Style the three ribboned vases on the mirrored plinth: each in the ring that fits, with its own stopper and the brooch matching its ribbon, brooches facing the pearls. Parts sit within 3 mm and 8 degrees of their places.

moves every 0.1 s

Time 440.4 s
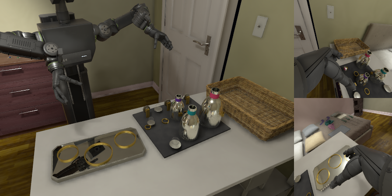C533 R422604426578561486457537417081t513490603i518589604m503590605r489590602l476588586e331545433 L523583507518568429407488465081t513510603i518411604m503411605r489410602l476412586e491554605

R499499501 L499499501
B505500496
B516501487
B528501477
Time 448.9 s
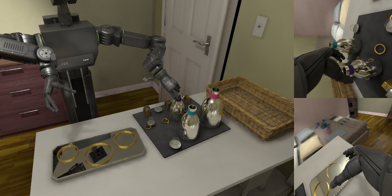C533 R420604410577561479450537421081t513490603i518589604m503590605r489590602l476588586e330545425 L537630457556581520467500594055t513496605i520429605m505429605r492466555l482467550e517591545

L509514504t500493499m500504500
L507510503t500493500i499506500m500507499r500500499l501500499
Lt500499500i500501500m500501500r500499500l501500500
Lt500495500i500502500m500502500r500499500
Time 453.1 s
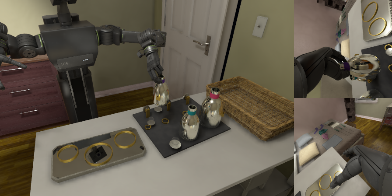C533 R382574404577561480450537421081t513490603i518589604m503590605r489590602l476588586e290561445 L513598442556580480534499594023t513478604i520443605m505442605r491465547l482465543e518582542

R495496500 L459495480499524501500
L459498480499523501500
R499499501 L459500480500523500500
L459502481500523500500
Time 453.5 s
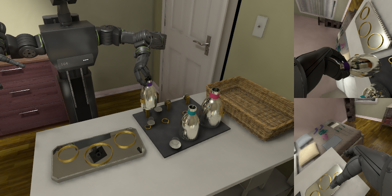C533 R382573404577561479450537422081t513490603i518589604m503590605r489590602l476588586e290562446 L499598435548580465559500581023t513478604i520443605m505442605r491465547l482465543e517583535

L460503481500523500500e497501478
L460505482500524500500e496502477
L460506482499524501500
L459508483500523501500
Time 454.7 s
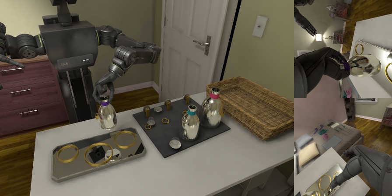C533 R382574404577561479450537422081t513490603i518589604m503590605r489590602l476588586e290562446 L456608414506581441600499510023t513478604i520443605m505442605r491465547l482465543e507591506

L455514480499523501500e472508462
L454514479499523501500e468507461
L453514478499523500500e464504460
L452515478500523500500
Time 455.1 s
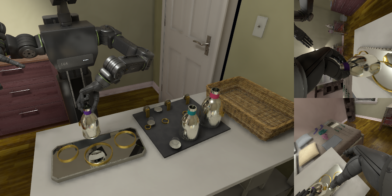C533 R382574403577561479450537422081t513490603i518589604m503590605r489590602l476588586e290562446 L439614406489581442598500482023t513478604i519443605m505442605r492464547l482465543e496594492

L452515477500522500500e455499460
L454515478499521500500e455494464
L457514480499519500500e454489466
L464513484499516500500e458488472
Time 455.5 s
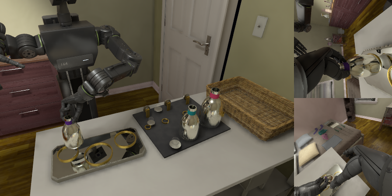C533 R382574403577561479450537422081t513490603i518589604m503590605r489590602l476588586e290562446 L423620398475581447591500458023t513478604i519443605m505442605r492464547l482465543e481592479

L471513487499512500500e462491478
L481513491499508500500e471494485
L488514495e481497491
L494514498499502500500e489498495
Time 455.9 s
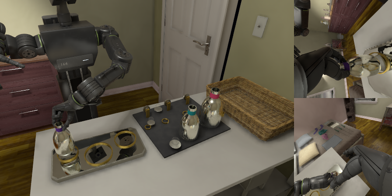C533 R381574403577561479450537422081t513490603i518589604m503590605r489590602l476588586e290561446 L416625394470581449586500449023t513478604i519443605m505442605r492464547l482465543e470590473

L498513500e494500497
L500509502e497501498
L500505502500500500500e498498499
L501502502e499496499
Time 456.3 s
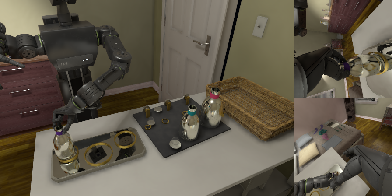C533 R382574403577561479450537422081t513490603i518589604m503590605r489590602l476588586e290562446 L415628394470580449586500449023t513478604i519443605m505442605r492464547l482465543e469590473

Le498496498
L501500502
hold
hold
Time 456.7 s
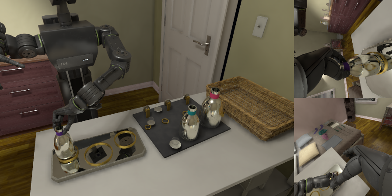C533 R382574403577561479450537422081t513490603i518589604m503590605r489590602l476588586e290561446 L415629394470581449586500449023t513478604i519443605m505442605r492464547l482465543e469589473

Lt499486496i500507498m500507498
hold
hold
hold
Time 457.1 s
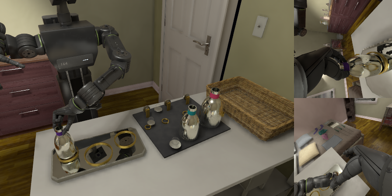C533 R382574403577561479450537422081t513490603i518589604m503590605r489590602l476588586e290561446 L415629394470581449586500449023t512478604i520443605m505441605r492464547l482465543e469589473

hold
R501498503 L501498503
L502498503
R501498503
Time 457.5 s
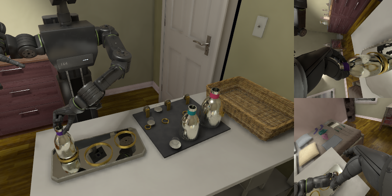C533 R382573404577561479450537422081t513490603i518589604m503590605r489590602l476588586e290561446 L416629394470581449586500449023t512478604i520443605m505441605r492464547l482465543e469589473

hold
Lt501487496m500508497
hold
hold
L500501503
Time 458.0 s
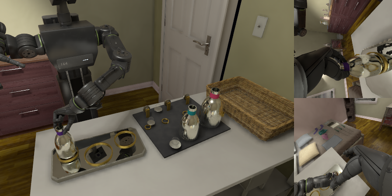C533 R382573404577561479450537422081t513490603i518589604m503590605r489590602l476588586e290561446 L416629394470581449586500449023t512478604i520443605m506442605r492464547l482465543e470589473

L500502503500499500500t502486497
L501504503500498501500
L501503503500498501500
L501503504500498501500
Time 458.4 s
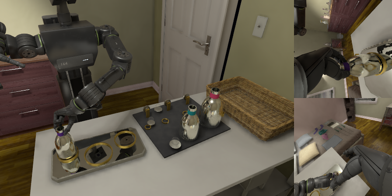C533 R382573404577561479450537422081t513490603i518589604m503590605r489590602l476588586e290561446 L416630394470580449587501450023t513478604i520443605m506442605r492464547l482465543e470590474

L501502503
L500503503
L499502502
R500499502 L499501502
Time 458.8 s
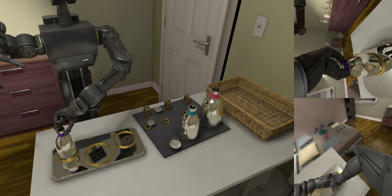C533 R382573404577561479450537422081t513490603i518589604m503590605r489590602l476588586e290561446 L416631395470580448587501451023t513478604i520443605m506442605r492464547l482465543e471591474

hold
hold
Lt501493498i499503499m500504499
Lt501500500i500500501m500501500
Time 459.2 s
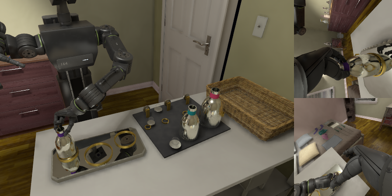C533 R382573404577561479450537422081t513490603i518589604m503590605r489590602l476588586e290561446 L415631395470580448587501451024t512479604i520443605m506442605r492464547l482465543e471591474

L501500502t500501500i500499500m500499500
Lt500501500i500498500m500498500
Lt500502500i500498500m500498500
L500500501499499501500t500503500i500497500m500497500
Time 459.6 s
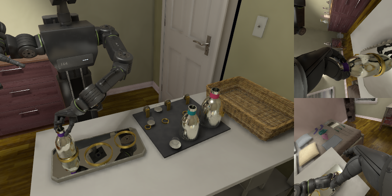C533 R382573404577561479450537422081t513490603i518589604m503590605r489590602l476588586e290561446 L416632395470580448587501451028t512481605i520441605m506439605r492464547l482465543e471591474

L500499502500495500500t500508500i500492500m500492500r500500501l500500502
L499499502500492500500t500512500i500488500m500489500r500502505l500501503
L499498502500489500500m500492500r500501504l500502505
L499499502500488500500
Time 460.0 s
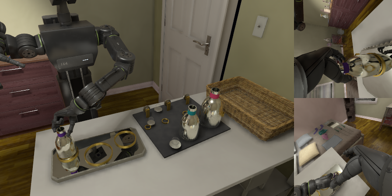C533 R382573404577561479450537422081t513490603i518589604m503590605r489590602l476588586e290561446 L415632395476580446592501460051t512492605i520429605m506429605r492465551l482467547e474591475

L499499502500488500500r500500502l500500502e512495506
L499499502500488500500l500500501
L499499502500488500500r500500502l501500501
L499498502500487500500r500500502l501500501
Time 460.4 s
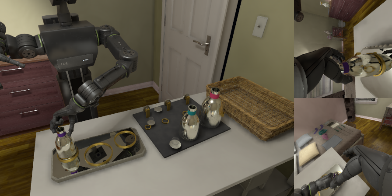C533 R382573404577561479450537422081t513490603i518589604m503590605r489590602l476588586e290561446 L415632395484581443597501474052t512494605i520429605m506429605r492466553l482467549e478590477

L499498502500485500500l500500501
L499499502499483500500l500500501
L498499502499481500500r500500501
L497499502499479500500e504471500
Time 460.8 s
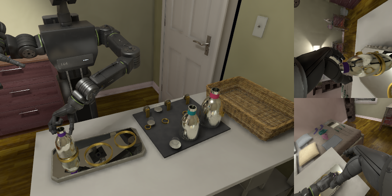C533 R382573404577561479450537422081t513490603i518589604m503590605r489590602l476588586e290561446 L415632395497580440600500495052t512494605i520429605m506429605r492466555l482467550e481586478

L497498502500478499500r500501501
L498498502500477500500
L498499502500479500500
L498499502500481501500
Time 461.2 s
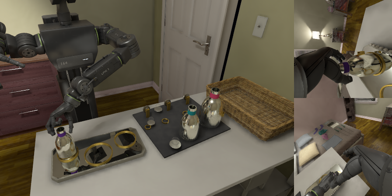C533 R382573404577561479450537422081t513490603i518589604m503590605r489590602l476588586e290561446 L415632395513580441598500521053t512494605i520429605m506429605r492466556l482467550e479572477

L498499502500483500500e492489497
L498498502500485500500
L499498501499486500500
L499498501499487500500
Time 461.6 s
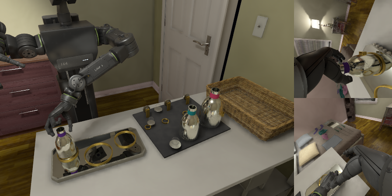C533 R382573404577561479450537422081t513490603i518589604m503590605r489590602l476588586e290561446 L414631395523580444593500538053t512494605i520429605m506429605r492467556l482467550e477570476

L499499501499487500500
L499499501500487500500
L499498501500487500500
L499499501500488500500
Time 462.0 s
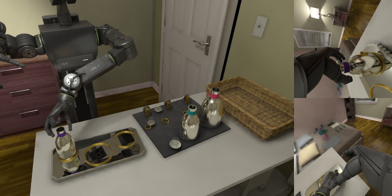C533 R382573404577561479450537422081t513490603i518589604m503590605r489590602l476588586e290561446 L414631395531580449586500551053t512494605i520429605m506429605r492467556l482467550e476573475

L499499501499492500500
hold
hold
hold
Lt500497500i500503500m499503500
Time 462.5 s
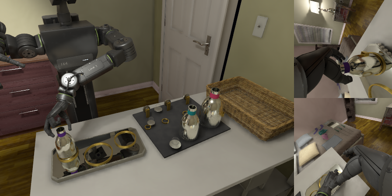C533 R382573404577561479450537422081t513490603i518589604m503590605r489590602l476588586e290561446 L414631395534580450583500556053t512494605i520429605m506429605r492467556l482467550e475575474

Lt500492500i500508500m499509500
Lt500488500i500512500m500512500
Lt500489500i500512500m500512500
Lt500489500i500505500m500505500
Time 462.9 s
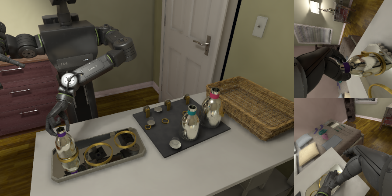C533 R382573404577561479450537422081t513490603i518589604m503590605r489590602l476588586e290561446 L414631395534579450583500556030t512483605i520440605m505440606r492467556l482467550e475575474

Lt500497500i500505500m500503500
Li500501499m500502499
Lt501495498i499504499m500506498r500500499l500500499
Lt502488496i499505498m500508497r500500497l500500498
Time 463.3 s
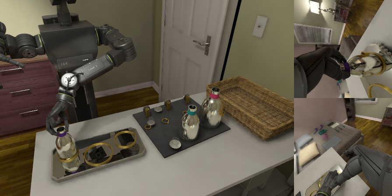C533 R382573404577561479450537422081t513490603i518589604m503590605r489590602l476588586e290561446 L414631395534579450583500556025t512481605i520443605m505442605r492467555l482467550e475575474

Lt502486496i499506499m500508497l501500498
Lt501486497i499506499r500500497l501499498
L500497502l501499498
L500495502r500500498l500500498
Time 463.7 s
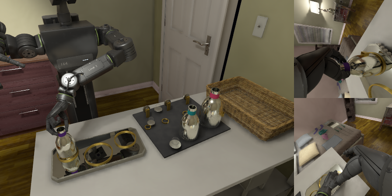C533 R382573404577561479450537422081t513490603i518589604m503590605r489590602l476588586e290561446 L414631395534580450583500556023t513479604i520444605m506443605r492466552l482466547e475575474

L500493502m499508497r500500498l500500498
L500492502
Lt500487496r500500498l500500498
hold
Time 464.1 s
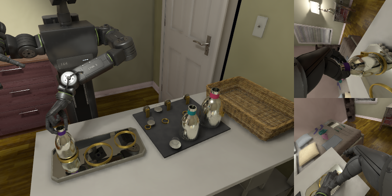C533 R382573404577561479450537422081t513490603i518589604m503590605r489590602l476588586e290561446 L414629395534579450583500556023t513479604i519444605m505443605r492467550l482466545e475574474

L501497501
Lt499487497r500499499l500499499
hold
L500499502
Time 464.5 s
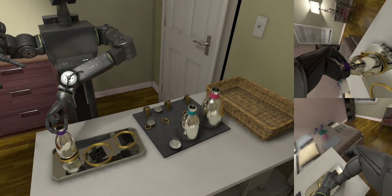C533 R382573404577561479450537422081t513490603i518589604m503590605r489590602l476588586e290561446 L414629395534580450583500556023t513479604i519444605m505443605r492466548l482466543e475573475

L500499502500502500500
L501499502500506500500r499499499
L501498502500510500500
L502498502500512500500
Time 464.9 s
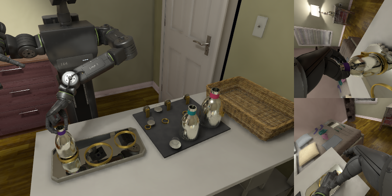C533 R382573404577561479450537422081t513490603i518589604m503590605r489590602l476588586e290561446 L414629395531580448586500551023t512479604i519444605m505443605r491465547l482465543e476573475

L502499503500513500500e504490503
L502499503500515500500
L502499503500518500500
L503499502500520500500
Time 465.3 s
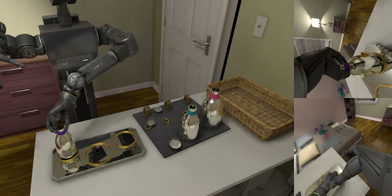C533 R382573404577561479450537422081t513490603i518589604m503590605r489590602l476588586e290561446 L414629395521580444594499535023t512479604i519444605m505443605r491465547l482465543e478569476

L503498501499519500500e504500502
L503497501499517501500
L502498502500515501500
L502499502500514500500
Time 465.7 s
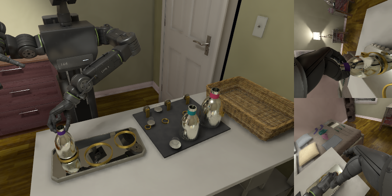C533 R382573404577561479450537422081t513490603i518589604m503590605r489590602l476588586e290561446 L415629395509580440599500514023t512479604i519444605m505443605r491465547l482465543e480571477

L502499502500513500500
L502499502499512500500
L501499502499510500500
L501499502
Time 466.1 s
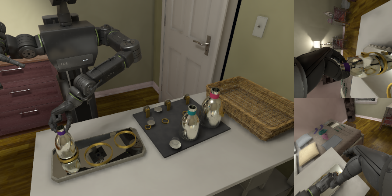C533 R382573404577561479450537422081t513490603i518589604m503590605r489590602l476588586e290561446 L415629395500580439600500500023t512479604i519444605m505443605r491465547l482465543e482579478

L501499502500503500500t499487497r500499499
hold
hold
hold
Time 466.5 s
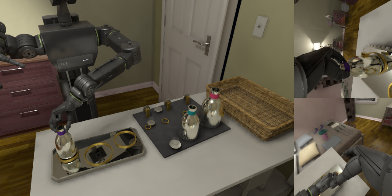C533 R382573404577561479450537422081t513490603i518589604m503590605r489590602l476588586e290561446 L415629395498580440600500497023t511480604i519444605m505443605r491464547l482465543e482580478

L500500502
L500501502
L499502502
L499502502500499500500
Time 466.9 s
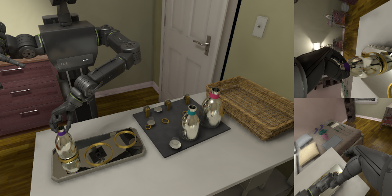C533 R382573404577561479450537422081t513490603i518589604m503590605r489590602l476588586e290561446 L415630395498580440600500497023t511480604i519444605m505443605r491464547l482465543e482580478

L499502502
L500502502
L500502502
L500502502
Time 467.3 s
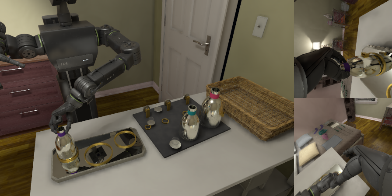C533 R382573404577561479450537422081t513490603i518589604m503590605r489590602l476588586e290561446 L415631395499580440600500498023t511480604i519444605m505443605r491464547l482465543e482581478

hold
hold
hold
L500500501499500500500t500493498i500503499m500504499
Lt501500500i500499500m500501500
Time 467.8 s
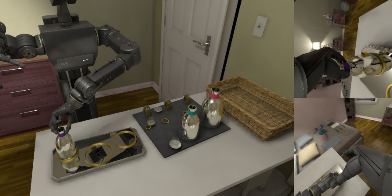C533 R382573404577561479450537422081t513490603i518589604m503590605r489590602l476588586e290561446 L415631395499580440600500498024t511480604i519444605m505443605r491464547l482465543e482581478

Lt500501500m500499500
L500500502499500500500t500501500i500498500m500498500
Lt500501500i500497500m500497500
L500498502t500502500i500497500m500497500
